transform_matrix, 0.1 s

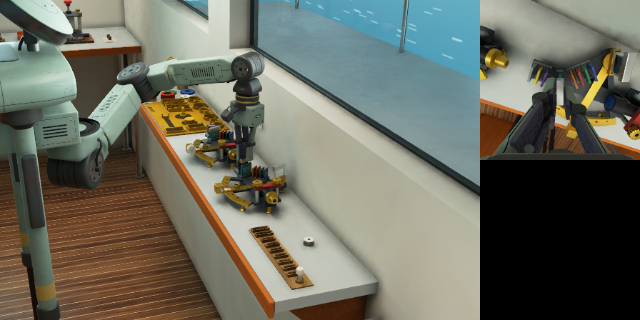R 683 -27 96, 0 0 -100, 29 -96 0, 10. Base. Camera -28 -1547 776, 38 84 -38, 91 -41 1
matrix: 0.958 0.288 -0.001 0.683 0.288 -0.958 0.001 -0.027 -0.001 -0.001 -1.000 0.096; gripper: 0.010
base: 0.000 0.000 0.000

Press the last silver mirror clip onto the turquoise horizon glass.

matrix: 0.957 0.289 0.000 0.682 0.289 -0.957 -0.001 -0.027 0.000 0.001 -1.000 0.095; gripper: 0.000
